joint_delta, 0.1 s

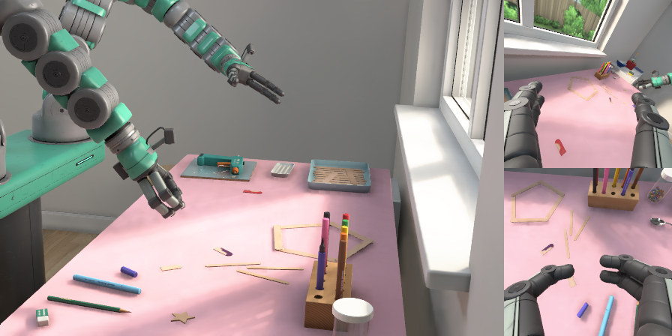R joints 24 6 18 34 -54 1 85, 584 -343 147, 60 17 -79, 26 -97 -1, 33, tips 0 -27 129, 12 23 131, -12 23 131. L joints 29 8 28 31 35 15 -19, 592 257 280, 63 -74 -26, -65 -68 35, 126, tips 0 75 145, 12 -74 147, -12 -74 147. Camera 956 -1428 545, -21 94 -27, 97 22 3

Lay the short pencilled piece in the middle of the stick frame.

R497508487504495494484497t500502500i500499500m500499500
